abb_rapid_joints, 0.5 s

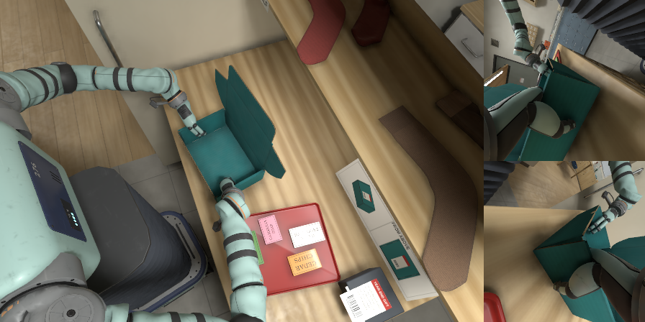R joints 50 46 -76 103 57 -40 -7, 427 -77 19, 37 -7 -93, 7 100 -5, 6, tips 12 31 104, 17 49 104, 4 51 104. L joints 21 45 -32 97 102 -61 -65, 436 173 39, 36 -17 -92, 9 99 -14, 14, tips 14 -31 104, 18 -58 105, 3 -57 104. Torso joints 348. Base. Camera 281 -315 912, 23 33 -92, 85 -53 2
T_ROB_R: MoveAbsJ [49.9,46.4,-76.4,103.0,57.2,-40.4,-6.9], vmax, fine, tool0;
T_ROB_R: g_MoveTo 6.2;
T_ROB_R: Set_thumb [12.1,31.1,103.9];
T_ROB_R: Set_index [16.9,49.0,104.0];
T_ROB_R: Set_middle [3.9,50.7,104.1];
T_ROB_L: MoveAbsJ [21.5,45.4,-32.5,96.6,102.3,-61.5,-64.8], vmax, fine, tool0;
T_ROB_L: g_MoveTo 13.8;
T_ROB_L: Set_thumb [13.6,-31.2,103.7];
T_ROB_L: Set_index [17.5,-57.7,104.5];
T_ROB_L: Set_middle [3.0,-57.5,104.1];
Set_torso [347.9];
Set_base [0.0,0.0,0.0];

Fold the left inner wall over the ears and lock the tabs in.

T_ROB_R: MoveAbsJ [49.2,46.2,-76.7,101.8,56.4,-38.4,-8.6], vmax, fine, tool0;
T_ROB_R: g_MoveTo 0.2;
T_ROB_R: Set_thumb [13.6,39.7,101.2];
T_ROB_R: Set_index [16.9,46.0,103.1];
T_ROB_R: Set_middle [3.9,49.8,103.5];
T_ROB_L: MoveAbsJ [21.8,46.2,-33.9,99.5,96.2,-60.5,-58.6], vmax, fine, tool0;
T_ROB_L: g_MoveTo 17.2;
T_ROB_L: Set_thumb [13.6,-30.0,103.7];
T_ROB_L: Set_index [17.7,-60.3,104.6];
T_ROB_L: Set_middle [2.9,-59.9,104.3];
Set_base [0.0,-0.2,0.0];
